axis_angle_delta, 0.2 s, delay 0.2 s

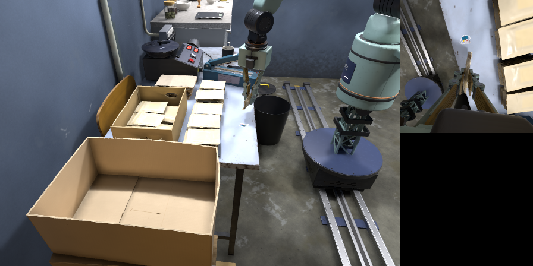R 681 357 817, 0 0 -100, 93 -37 0, 11. Base. Camera 777 1414 1409, 11 -79 -61, -99 -12 -2

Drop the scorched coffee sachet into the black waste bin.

position: -3.4 -0.9 0.1; rotation: 0.00 0.00 -1.00 12.9; gripper: 1.0
